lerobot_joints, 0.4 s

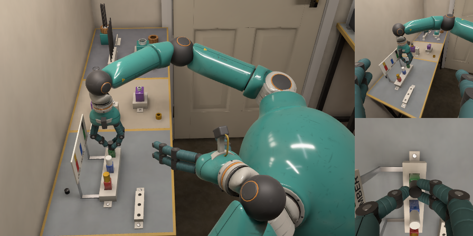R joints 131 39 -83 71 -74 92 40, 577 -23 88, -1 -1 -100, -94 -34 1, 9, tips 0 -14 145, 12 12 146, -12 12 146. L joints 81 81 49 138 -57 95 -55, 271 204 373, 64 -69 -33, -76 -62 -17, 126, tips 0 75 145, 12 -74 147, -12 -74 147. Torso joints 358. Base. Camera 164 754 937, 18 -73 -66, -97 -24 0
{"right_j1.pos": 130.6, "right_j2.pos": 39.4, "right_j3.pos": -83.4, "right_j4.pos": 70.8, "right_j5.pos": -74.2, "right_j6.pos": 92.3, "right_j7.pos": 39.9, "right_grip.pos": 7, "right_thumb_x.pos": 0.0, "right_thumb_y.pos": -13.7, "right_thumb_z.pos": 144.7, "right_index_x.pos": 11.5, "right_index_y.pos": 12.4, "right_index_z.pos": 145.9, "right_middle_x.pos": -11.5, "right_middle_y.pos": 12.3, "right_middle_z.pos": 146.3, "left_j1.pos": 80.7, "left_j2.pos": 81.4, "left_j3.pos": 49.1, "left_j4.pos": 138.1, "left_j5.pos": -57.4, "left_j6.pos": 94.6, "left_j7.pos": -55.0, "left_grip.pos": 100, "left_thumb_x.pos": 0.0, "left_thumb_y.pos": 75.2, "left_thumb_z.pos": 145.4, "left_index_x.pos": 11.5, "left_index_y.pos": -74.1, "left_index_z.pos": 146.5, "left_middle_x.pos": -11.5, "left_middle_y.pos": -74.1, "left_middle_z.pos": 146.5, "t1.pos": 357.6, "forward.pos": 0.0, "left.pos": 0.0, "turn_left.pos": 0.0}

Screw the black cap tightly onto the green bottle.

{"right_j1.pos": 132.2, "right_j2.pos": 39.6, "right_j3.pos": -86.5, "right_j4.pos": 70.7, "right_j5.pos": -72.1, "right_j6.pos": 90.6, "right_j7.pos": 87.7, "right_grip.pos": 0, "right_thumb_x.pos": 0.0, "right_thumb_y.pos": -2.5, "right_thumb_z.pos": 139.7, "right_index_x.pos": 11.5, "right_index_y.pos": 3.9, "right_index_z.pos": 142.5, "right_middle_x.pos": -11.5, "right_middle_y.pos": 2.4, "right_middle_z.pos": 142.4, "left_j1.pos": 80.7, "left_j2.pos": 81.3, "left_j3.pos": 49.1, "left_j4.pos": 138.1, "left_j5.pos": -57.4, "left_j6.pos": 94.7, "left_j7.pos": -55.0, "left_grip.pos": 100, "left_thumb_x.pos": 0.0, "left_thumb_y.pos": 75.2, "left_thumb_z.pos": 145.4, "left_index_x.pos": 11.5, "left_index_y.pos": -74.1, "left_index_z.pos": 146.5, "left_middle_x.pos": -11.5, "left_middle_y.pos": -74.1, "left_middle_z.pos": 146.5, "t1.pos": 357.7, "forward.pos": 0.0, "left.pos": 0.0, "turn_left.pos": 0.0}
